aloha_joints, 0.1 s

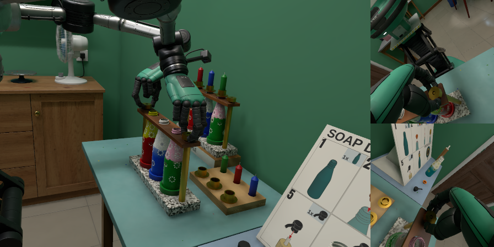R joints 110 20 -115 89 87 -105 152, 496 -132 208, 1 -2 -100, 5 -100 2, 21, tips 14 28 124, 23 63 125, 6 65 125, -10 43 56, -22 42 51. L joints 99 22 -105 59 126 -108 -135, 488 138 208, 0 0 -100, 99 12 0, 21, tips 15 -27 124, 23 -64 125, 6 -63 125, -10 -43 56, -22 -42 51. Torso joints 293. Base. Camera 183 -679 435, 46 83 -31, 89 -45 9
[1.724, 0.383, -1.824, 1.038, 2.199, -1.886, -2.355, 0.22, 0.015, -0.027, 0.124, 0.023, -0.064, 0.125, 0.006, -0.063, 0.125, -0.010, -0.043, 0.056, -0.022, -0.042, 0.051, 1.918, 0.345, -2.003, 1.561, 1.520, -1.826, 2.649, 0.22, 0.014, 0.028, 0.124, 0.023, 0.063, 0.125, 0.006, 0.065, 0.125, -0.010, 0.043, 0.056, -0.022, 0.042, 0.051, 0.293, 0.000, 0.000, 0.000]

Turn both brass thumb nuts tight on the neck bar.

[1.736, 0.342, -1.844, 1.036, 2.135, -1.938, -2.487, 0.06, 0.015, -0.044, 0.119, 0.022, -0.056, 0.122, 0.006, -0.056, 0.122, -0.010, -0.043, 0.056, -0.022, -0.042, 0.051, 1.931, 0.299, -2.042, 1.468, 1.644, -1.843, 2.763, 0.06, 0.017, 0.043, 0.120, 0.023, 0.061, 0.124, 0.005, 0.058, 0.122, -0.010, 0.043, 0.055, -0.021, 0.041, 0.052, 0.294, 0.000, 0.000, -0.001]
